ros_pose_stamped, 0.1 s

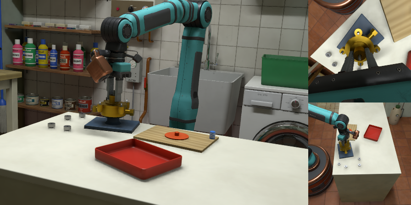R 528 -10 104, 0 0 -100, 22 98 0, 32. Camera 1495 763 351, -83 -52 -21, -54 84 6
pose: {position: {x: 0.5284, y: -0.0103, z: 0.1036}, orientation: {x: 0.110, y: 0.994, z: 0.000, w: 0.002}}
gripper: {position: 0.0318}

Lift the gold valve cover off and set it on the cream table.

pose: {position: {x: 0.5284, y: -0.0102, z: 0.1140}, orientation: {x: 0.109, y: 0.994, z: 0.000, w: 0.002}}
gripper: {position: 0.0000}
